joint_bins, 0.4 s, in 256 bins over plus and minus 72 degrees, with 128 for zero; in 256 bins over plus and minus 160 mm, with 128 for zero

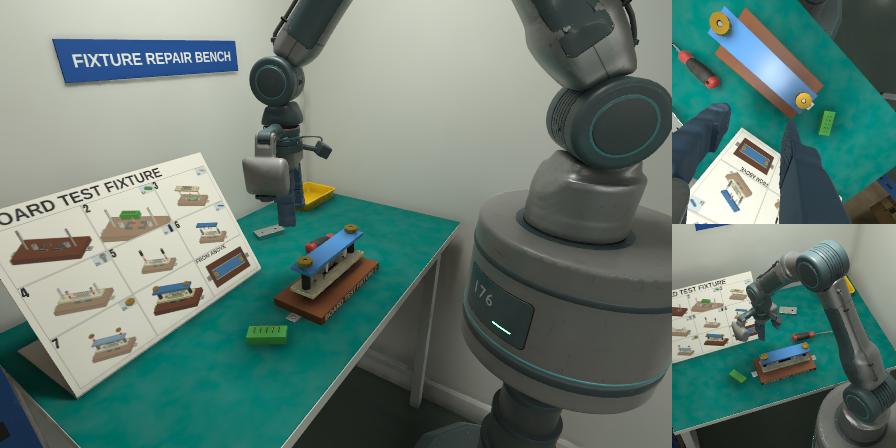R joints 29 31 113 0 37 -2, 468 -238 184, 0 0 -100, 45 89 0, 64. Torso joints 258. Base. Camera 589 408 483, -29 -85 -43, -95 32 0

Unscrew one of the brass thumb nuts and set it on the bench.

128 127 131 129 127 198 119 128 128 128 128
